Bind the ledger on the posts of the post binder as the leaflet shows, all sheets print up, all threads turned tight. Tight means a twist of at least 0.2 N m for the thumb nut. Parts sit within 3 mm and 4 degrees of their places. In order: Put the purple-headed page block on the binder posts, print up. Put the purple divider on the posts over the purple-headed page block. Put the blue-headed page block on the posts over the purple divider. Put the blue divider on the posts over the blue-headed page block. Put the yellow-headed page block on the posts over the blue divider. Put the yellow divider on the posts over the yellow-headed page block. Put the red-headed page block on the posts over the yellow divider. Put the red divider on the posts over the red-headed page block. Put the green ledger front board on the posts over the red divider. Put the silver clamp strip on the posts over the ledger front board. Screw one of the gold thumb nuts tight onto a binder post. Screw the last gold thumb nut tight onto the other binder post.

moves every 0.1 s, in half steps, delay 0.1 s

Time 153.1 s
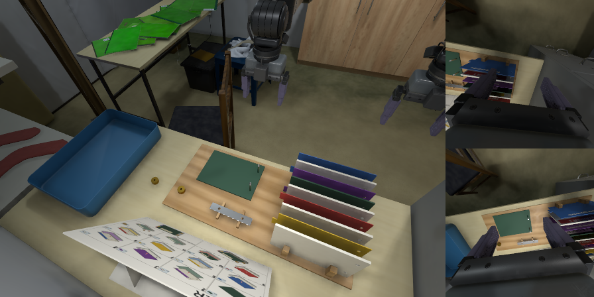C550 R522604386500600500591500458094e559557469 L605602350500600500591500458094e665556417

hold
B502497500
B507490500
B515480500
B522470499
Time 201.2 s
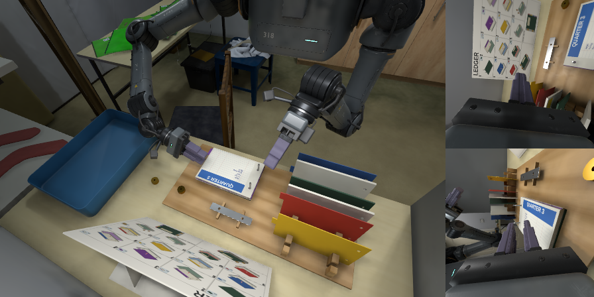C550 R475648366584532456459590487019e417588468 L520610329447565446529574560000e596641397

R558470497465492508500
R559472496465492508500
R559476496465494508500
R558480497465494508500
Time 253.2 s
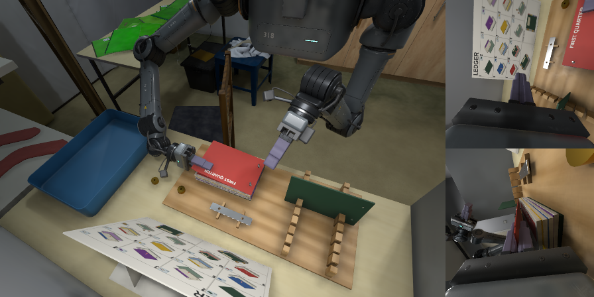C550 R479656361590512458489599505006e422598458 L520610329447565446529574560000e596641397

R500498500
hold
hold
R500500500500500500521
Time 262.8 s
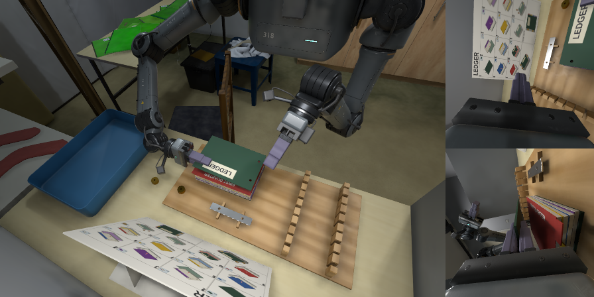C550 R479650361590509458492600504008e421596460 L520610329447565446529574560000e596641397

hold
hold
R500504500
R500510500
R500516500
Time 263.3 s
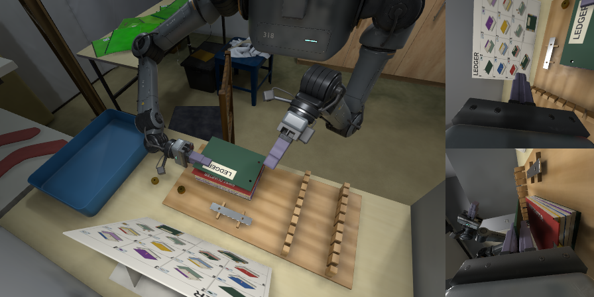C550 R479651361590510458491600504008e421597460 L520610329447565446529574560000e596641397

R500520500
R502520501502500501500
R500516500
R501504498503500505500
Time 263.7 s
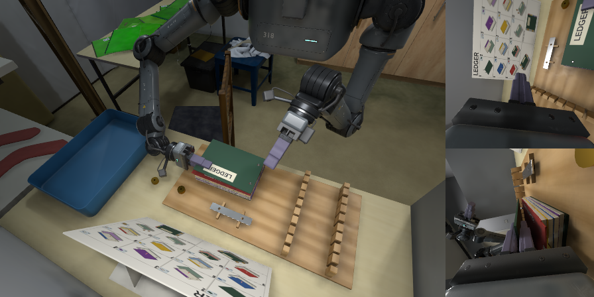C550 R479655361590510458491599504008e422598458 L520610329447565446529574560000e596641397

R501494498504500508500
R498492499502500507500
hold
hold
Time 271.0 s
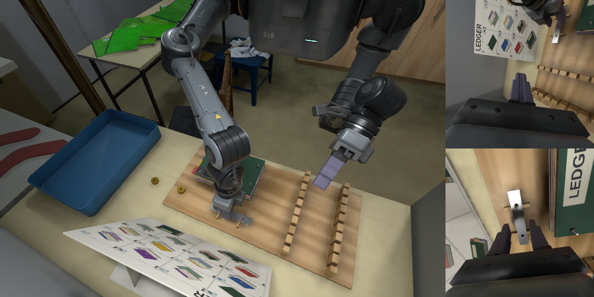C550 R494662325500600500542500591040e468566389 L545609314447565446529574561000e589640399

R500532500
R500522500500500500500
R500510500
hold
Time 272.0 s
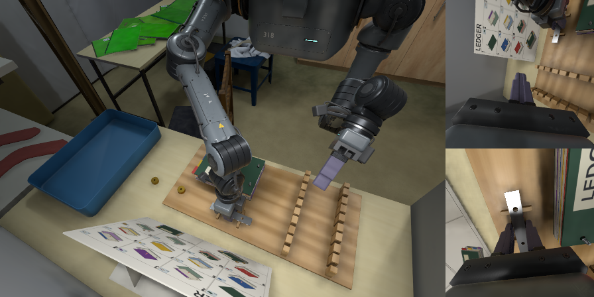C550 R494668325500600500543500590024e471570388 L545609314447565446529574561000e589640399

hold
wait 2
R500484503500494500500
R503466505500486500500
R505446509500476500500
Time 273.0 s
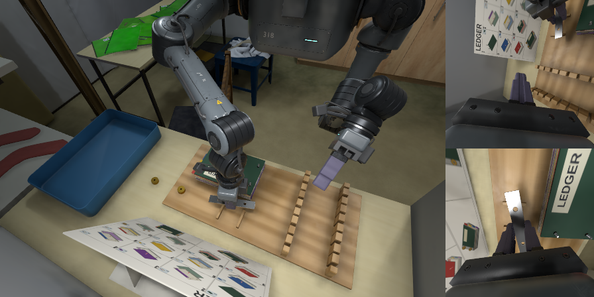C550 R496654329500600500516500599023e464560390 L545609314447565446529574561000e589640399

R515496527500462500500
R513500528502462501500e492482504
R513500528502462501500e492484504
R515500530501462498500e491484505
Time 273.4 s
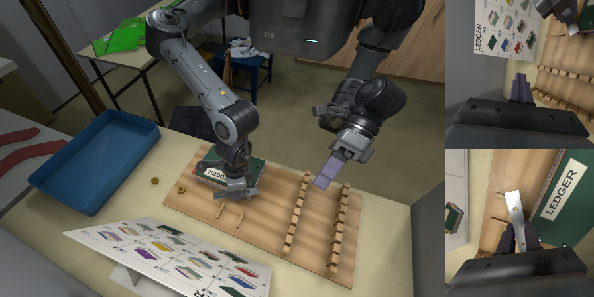C550 R499653336499600500486500599023e461556391 L545609314447565446529574561000e589641399

R515498530501462498500e491486505
R513498528500462500500
R515500530500462500500 L500500500
R515500530500462500500
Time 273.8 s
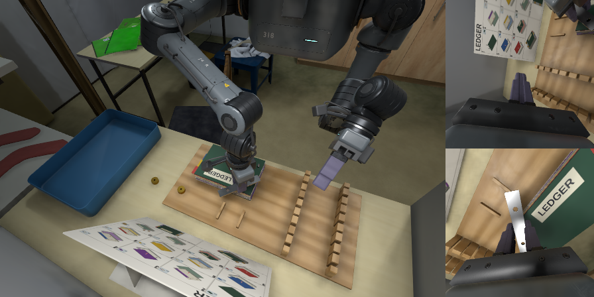C550 R502653342500600500458500591023e459553393 L545609314447565446529574561000e589640399

R513500528500464500500
R513500528500464500500
R515500530500462500500
R515500530501462498500
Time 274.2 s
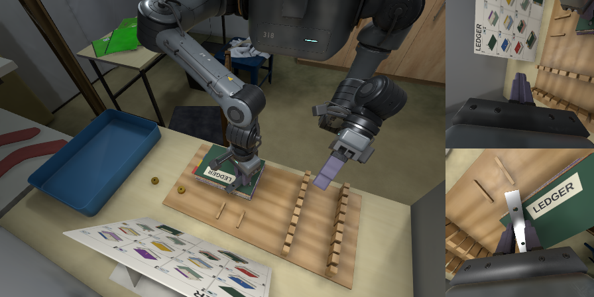C550 R506653349500600500434500575023e457551393 L545609314447565446529574561000e589640399

R515498530501462498500
R513498528500462500500e502484501
R513500526500466500500e502482501
R510500520500474500500
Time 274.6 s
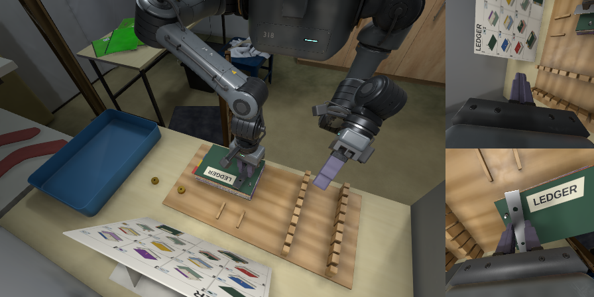C550 R509653355500600500415500552023e457549394 L545609314447565446529574561000e589640399

R506500512500482500500
R503498505
hold
R500500500
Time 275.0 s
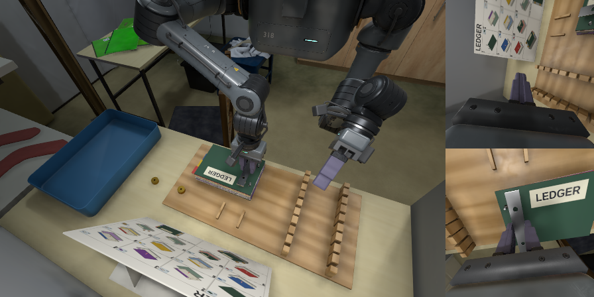C550 R510653358500600500410500543023e457547394 L545609314447565446529574561000e589640399

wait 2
R508502496
R516506492
R523510490
R524514489
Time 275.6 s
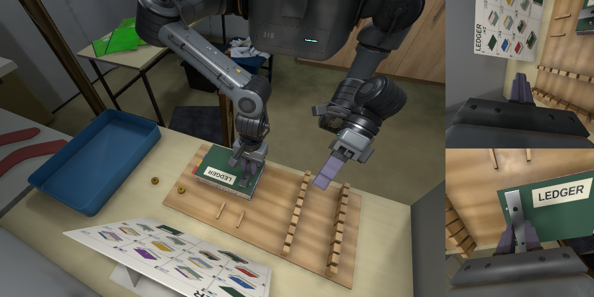C550 R512654357500600500410500543023e459548393 L545609314447565446529574561000e589640399

R516518492
R505520497
R500518500
R500514500
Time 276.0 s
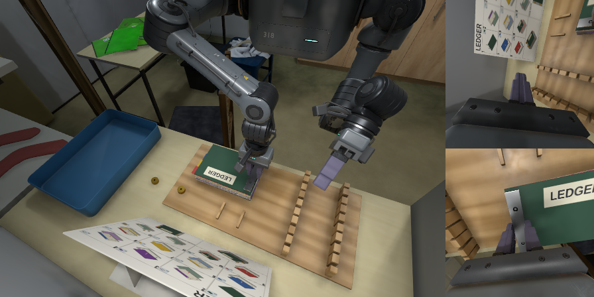C550 R515658355500600500410500543023e462551391 L545609314447565445529574561000e589640399

R500508500
hold
hold
R500500500500500500515
hold
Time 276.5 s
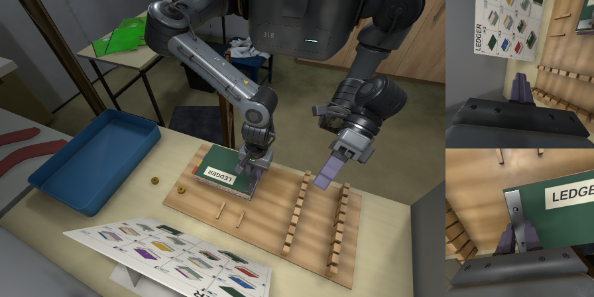C550 R515660355500600500410500543023e463553391 L545609314447565446529574561000e589640399

hold
hold
hold
hold
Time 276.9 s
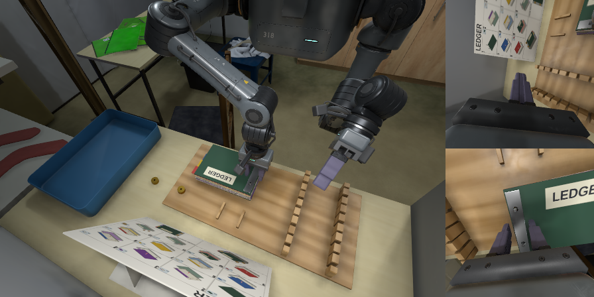C550 R515660355500600500410500543038e463553391 L545609314447565446529574561000e589640399

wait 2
R497482500500494500500
R492466501500490500503
R466464501500482500500
R439472503500474500500
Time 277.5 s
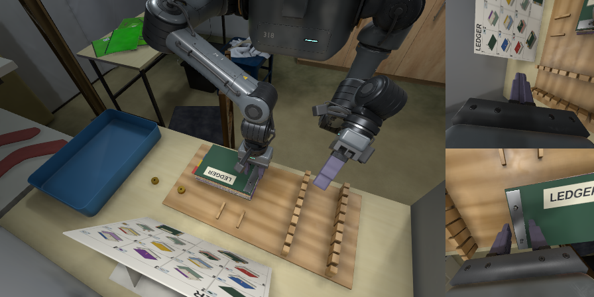C550 R514656356500600500408500539038e462550392 L545609314447565446529574561000e589640399

R412484505500468500500
R398494506500464500500e446472539
R391500506500464500500
R391500506500464500500
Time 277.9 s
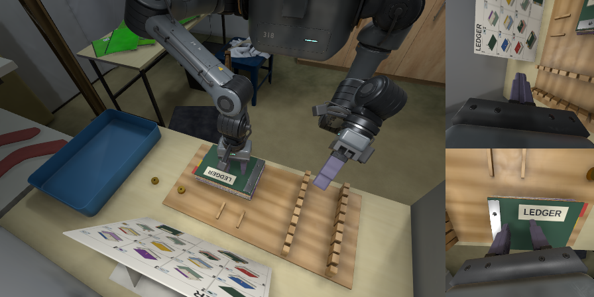C550 R497652356500600500401500516041e450543399 L545609314447565446529574561000e589640399

R390500507500464500500
R390500507500462500500e446502549
R391500506500462500500e446518549
R391502506500464500500e453518547
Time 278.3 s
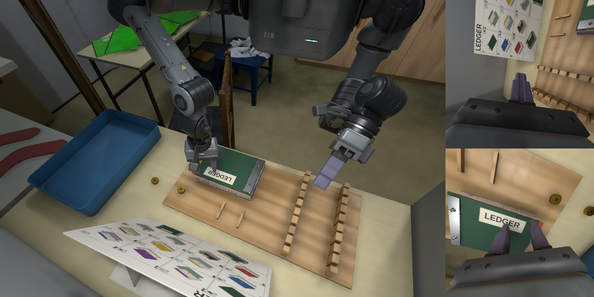C550 R472652358500600500401500488041e438541409 L545609314447565446529574561000e589641399

R391500506499464502500e457518548
R393502507499462502500e464518543
R398510506500462500500e471524533
R407520505500464500500e480528522
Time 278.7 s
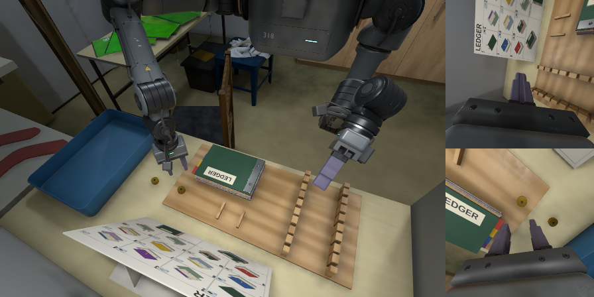C550 R448653359500600500408500461041e428545420 L545609314447565446529574561000e589641399

R418534504499464502500e486536514
R428544504499464502500e492536507
R446538504500472500500e495532503
R463526502500480500500e495524503
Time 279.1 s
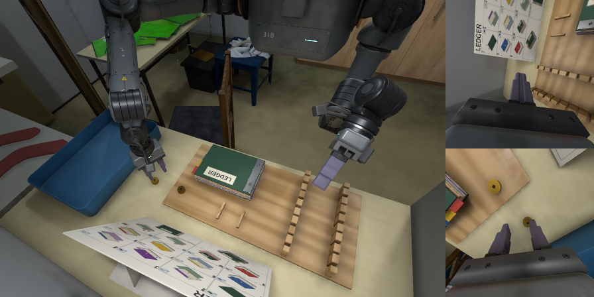C550 R429660360500600500422500437041e425552424 L545609314447565446529574561000e589640399

R480514500e499518502
R494504501
hold
hold
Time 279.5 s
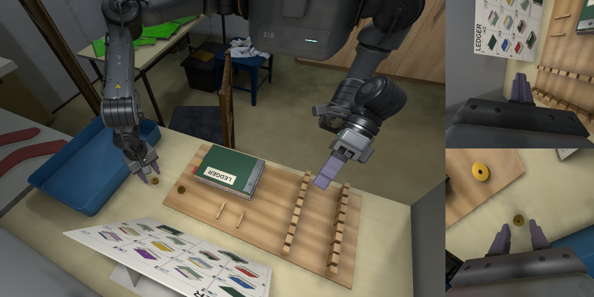C550 R424663360501600500428500431041e424556424 L545609314447565446529574561000e589640399

R503508500
R506520499
R504532501
R503538500
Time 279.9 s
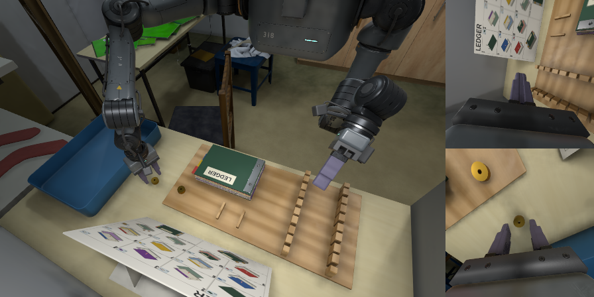C550 R424665360500600500428500431041e424557424 L545609314447565446529574561000e589640399

R500530500
R500518500
R500508500
R500504500500498500500
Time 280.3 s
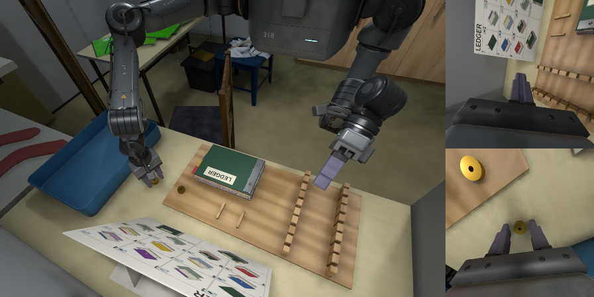C550 R425672360500600500428500431041e425561422 L545609314447565446529574561000e589640399

hold
R501500498500500500460
hold
R500500500
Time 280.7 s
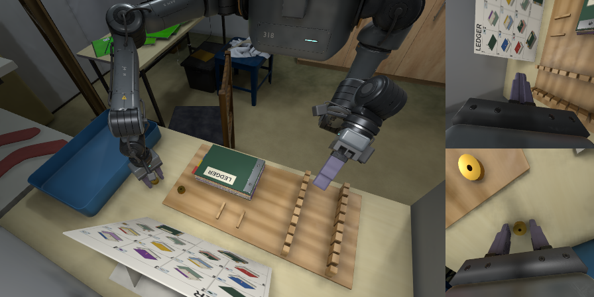C550 R425672360500600500428500430041e426561422 L545609314447565446529574561000e589640399

hold
hold
hold
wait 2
R508490499500494500500
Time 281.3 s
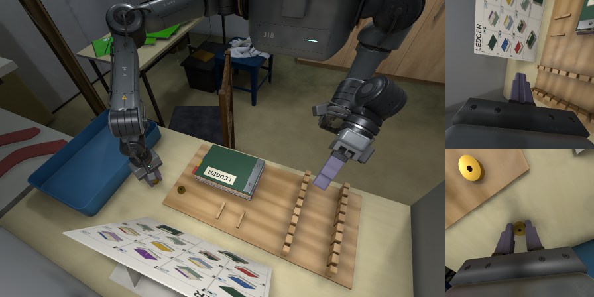C550 R425672360500600500428500430025e425562422 L545609314447565446529574561000e589640399

R522476497500488500500
R539456493500482500500
R554440489500474500500
R563436488500468500500
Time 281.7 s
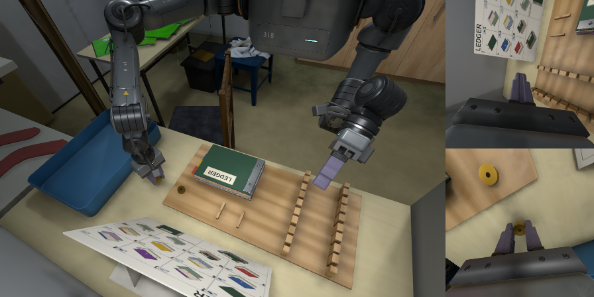C550 R430667359500600500434500425025e425558422 L545609314447565446529574561000e589640399

R570440489500468500500
R580454486502468501500
R589470484502466501500
R598486483501466498500
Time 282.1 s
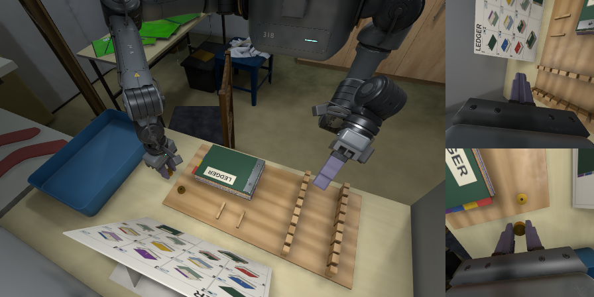C550 R445654357499600500455500411025e428550420 L545609314447565446528574561000e589640399

R599494484501466498500e535490459
R601494485500466500500e544486453
R602494484500466500500
R600494482500466497500
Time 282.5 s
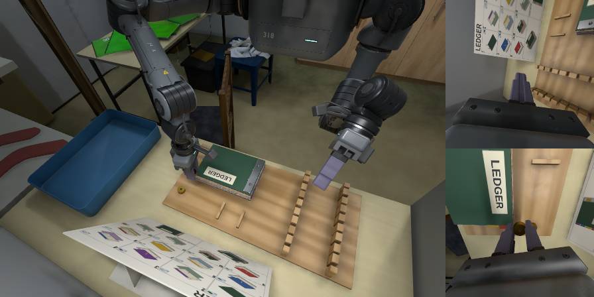C550 R467652353499600500480500402025e436547410 L545609314447565446529574561000e589641399

R600496482500466497500
R599496484500466500500
R600494482500466500500
R596494481500468500500
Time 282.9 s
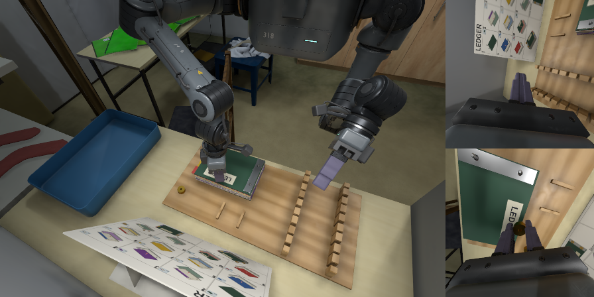C550 R489651350500600500506500400025e448546400 L545609314447565445529574561000e590641399

R588496485500470500500
R566496491498476499500
R541496494498480499500
R518498496500456500500
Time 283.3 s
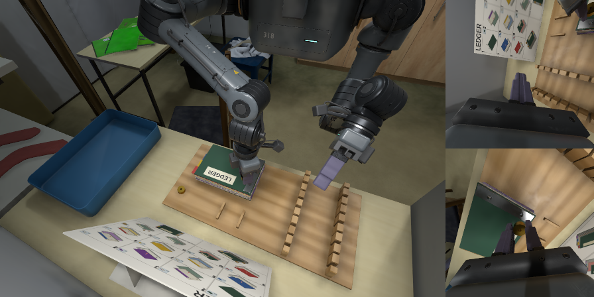C550 R508650347500600500529500404025e461546392 L545609314447565445529574561000e590641399

R504500498500434500500
R500500500500454500500
R500500500
R500498500500498500500
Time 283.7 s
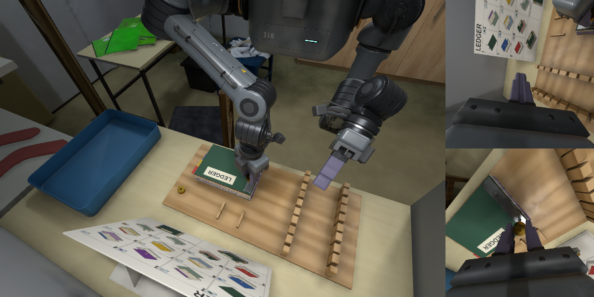C550 R511650346500600500560500420025e465543391 L545609314447565446529574561000e589641399

hold
R498502499
R500514500
R500526500
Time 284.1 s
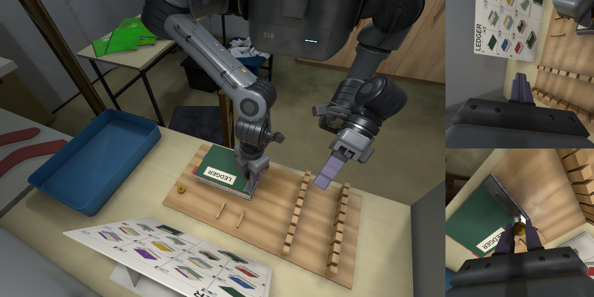C550 R511650346500600500561500421025e465543391 L545609314447565446529574561000e589641399

R500530500
R502528501
R500520500
R500510500
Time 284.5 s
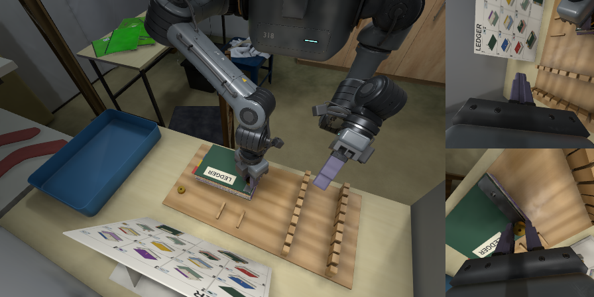C550 R511656346500600500561500420025e466547390 L545609314447565446529574561000e590641399

R500504500
hold
hold
hold
R500504500
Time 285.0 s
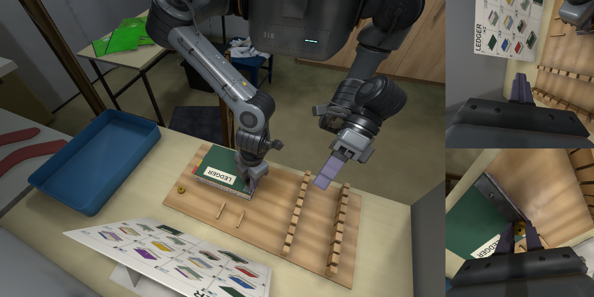C550 R511657346500600500561500420025e466548390 L545609314447565446529574561000e589641399

R498508499500506500500
R498506499500544500500
R498504499500582500500
R498504499500598500500
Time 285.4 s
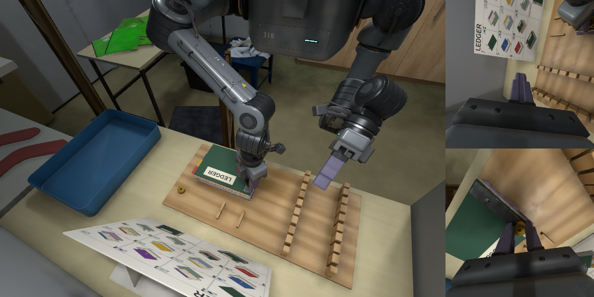C550 R511658346500600500541500409025e465550390 L545609314447565446529574561000e589641399

R498504499500604500500
R499504502500604500500
R499504502500604500500
R499504502500604500500
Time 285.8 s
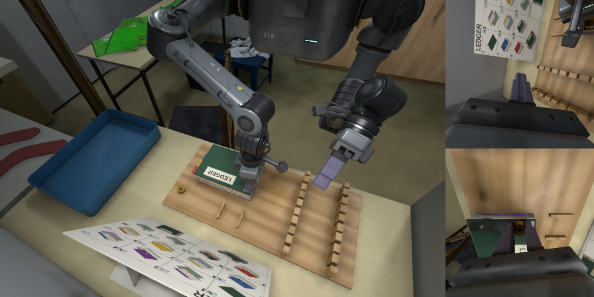C550 R511658346500600500466500406025e462556391 L545609314447565446529574561000e589641399

R499502502500604500500e496510502
R499502502500604500500e498504499
R499502502500602500500e501500498 Le499500502
R499502502500602500500e500500497
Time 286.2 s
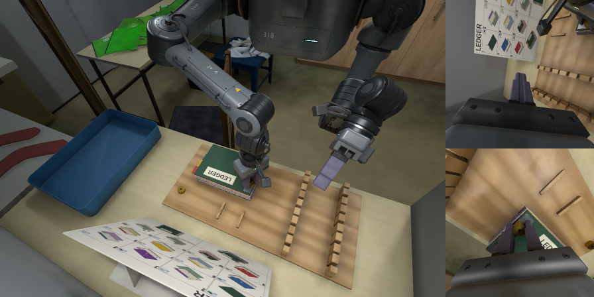C550 R511658346500600500409500458025e461560391 L545609314447565445529574561000e589640399

R499502502500602500500e501500498 Le498500503
R499502502500602500500e498506499
R499502502500602500500e500502500 Le500500497
R500502503500602500500e499504502
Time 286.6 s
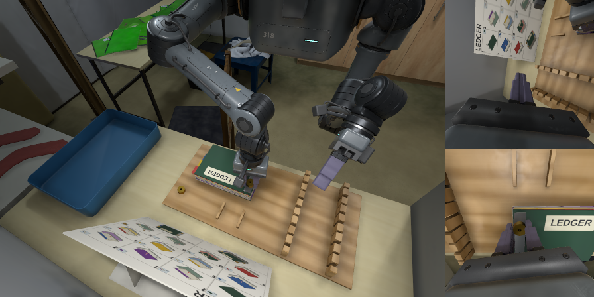C550 R511658346500600500406500534025e461560391 L545609314447565446529574561000e589641399

R500502503501602498500e503496500 Le502500501
R502502501501602498500
R502502501500602500500e501500498
R502502501500602500500e501502498
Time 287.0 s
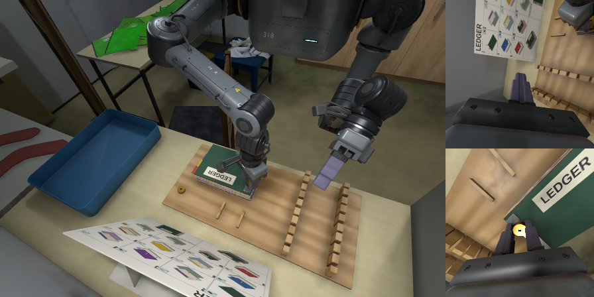C550 R511658346500600500458500591025e461560391 L545609314447565446529574561000e589641399

R502502501500602500500e501498498
R502502501500602500500e501502498
R502502501500602500500e500500500 Le499500502
R500502500500602500500e499506502
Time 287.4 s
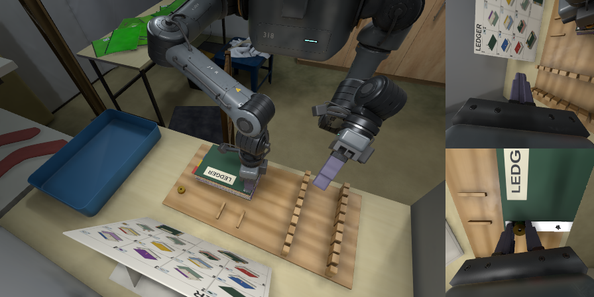C550 R511658346499600500534500594025e461560391 L545609314447565445529574561000e589641399

R500502500500602500500e500502500
R500502500498602499500e496502502
R500502500498602499500e500498500 Le500500500
R500502500500602500500
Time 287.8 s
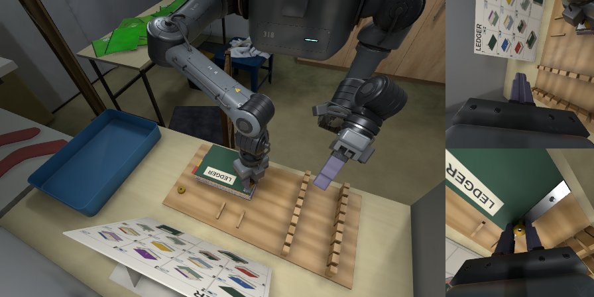C550 R511658346500600500590500543025e461560391 L545609314447565446529574561000e589640400

R500502500500602500500e495520503
R500502500500602500500
R500502500500594500500
R500502500500558500500
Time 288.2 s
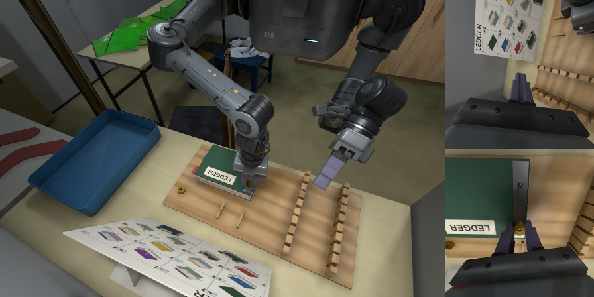C550 R511658346500600500595500468025e460564392 L545609314447565445529574561000e589640399

R498502499500520500500
hold
hold
R498502499500500500510
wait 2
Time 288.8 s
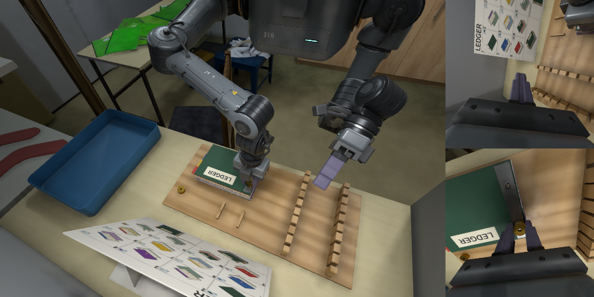C550 R511658346500600500587500452025e460566392 L545609314447565446529574561000e589640399

R498502499500498500500
R500500500500484500500
R502500501500464500500
R503500500500432500500
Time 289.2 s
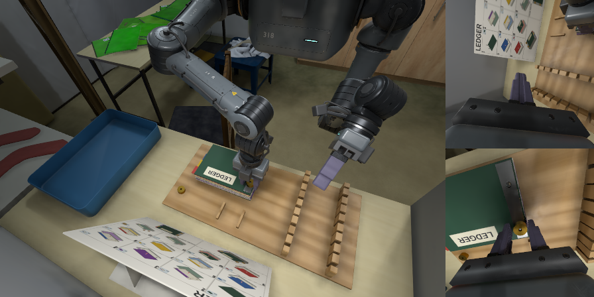C550 R511658346500600500590500456035e460566392 L545609314447565446529574561000e589640399

R501500498500406500500e512456491
R500498500500396500500
R497498500500394500500e511460496
R499500502500394500500
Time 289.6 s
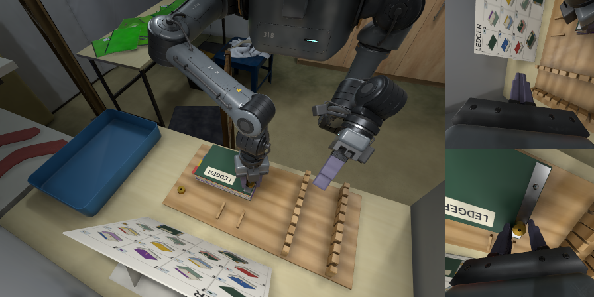C550 R511658346500600500598500519035e462559391 L545609314447565445529574561000e589640399

R500500500500394500500
R501500498500394500500
R500500500500394500500
R500500500500394500500
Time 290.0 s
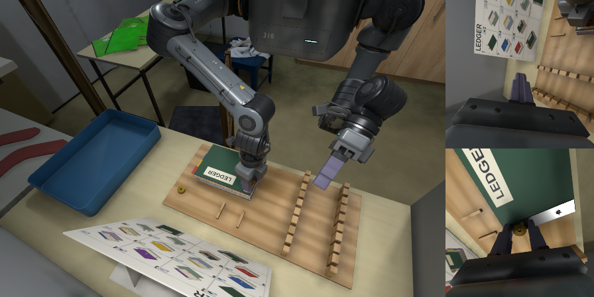C550 R511659346500600500554500584035e464553390 L545609314447565445529574561000e589641399

R500500500500394500500
R500500500500394500500e521466496
R500500500500394500500
R500500500500394500500
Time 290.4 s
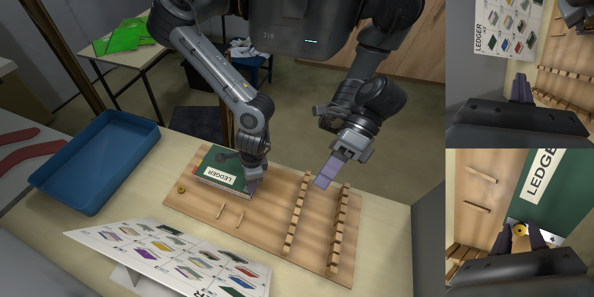C550 R511659346500600500476500597035e468546390 L545609314447565446529574561000e589641399

R500500500500396500500e504490501
R500498500500394500500e499496502
R500500500500394500500e500500500
R500500500500394500500e497502500
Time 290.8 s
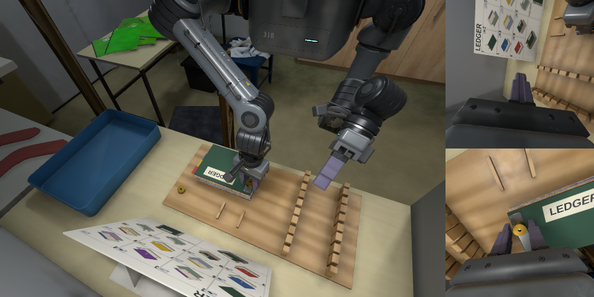C550 R511659346500600500413500549035e470543389 L545609314447565446529574561000e589640399

R500500500500394500500e500500500
R500500500500394500500e503496500
R500500500500394500500e500500500
R500500500500394500500e497504500
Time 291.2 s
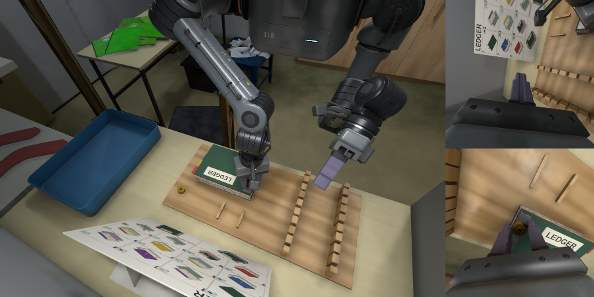C550 R511658346500600500405500470035e470542389 L545609314447565446529574561000e589640399

R500500500500396500500e500500500
R500500500500394500500e500498500
R500500500500392500500e500500500
R500500500500394500500e503498500
